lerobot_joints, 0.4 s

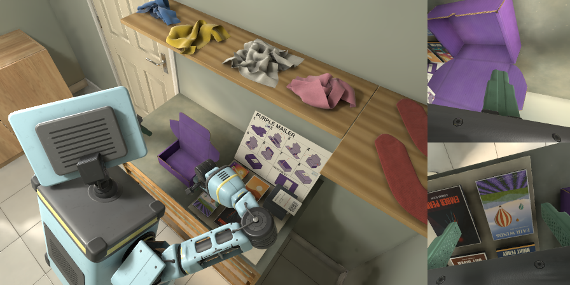R joints 134 37 -112 122 101 -74 79, 400 -145 980, -1 -1 -100, -1 100 -1, 108. L joints 66 76 -31 131 89 -68 24, 439 275 1048, 42 -45 -79, 49 85 -22, 0. Torso joints 440. Base. Camera 27 -500 2015, 47 40 -79, 65 -76 1
{"right_j1.pos": 134.5, "right_j2.pos": 37.1, "right_j3.pos": -112.4, "right_j4.pos": 121.6, "right_j5.pos": 100.8, "right_j6.pos": -74.1, "right_j7.pos": 79.0, "right_grip.pos": 99, "left_j1.pos": 65.9, "left_j2.pos": 76.4, "left_j3.pos": -30.7, "left_j4.pos": 130.8, "left_j5.pos": 89.2, "left_j6.pos": -68.3, "left_j7.pos": 23.6, "left_grip.pos": 0, "t1.pos": 440.1, "forward.pos": 0.0, "left.pos": 0.0, "turn_left.pos": 0.0}

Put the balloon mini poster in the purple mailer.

{"right_j1.pos": 131.6, "right_j2.pos": 35.6, "right_j3.pos": -113.4, "right_j4.pos": 119.3, "right_j5.pos": 98.1, "right_j6.pos": -72.5, "right_j7.pos": 78.7, "right_grip.pos": 99, "left_j1.pos": 65.8, "left_j2.pos": 76.4, "left_j3.pos": -30.7, "left_j4.pos": 130.8, "left_j5.pos": 89.3, "left_j6.pos": -68.3, "left_j7.pos": 23.5, "left_grip.pos": 0, "t1.pos": 440.0, "forward.pos": -0.1, "left.pos": 0.0, "turn_left.pos": 0.0}
